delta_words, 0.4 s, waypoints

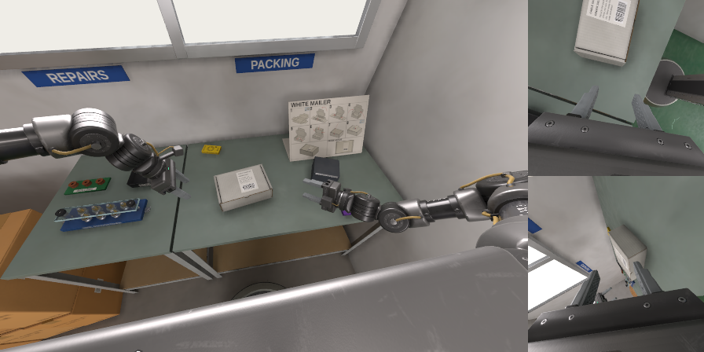R 167 579 387, -79 28 55, 11 94 -33, 60. L -273 510 343, 32 94 12, 32 1 -95, 60. Base. Head -10 52. Camera 716, 0 79 61, 100 0 0

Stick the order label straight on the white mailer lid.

R left 1 up 1 tipaway 0 L left 2 near 1 B500500500
